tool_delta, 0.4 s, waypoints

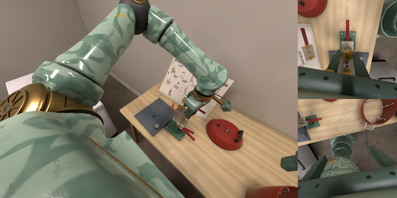R 278 193 -14, 0 100 0, 70 0 -71, 110. L 198 395 259, 1 100 1, -85 1 -53, 33. Base. Camera 623, 0 75 66, 100 0 0

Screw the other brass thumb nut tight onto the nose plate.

R500500500 L498499498500500501485 B500500500
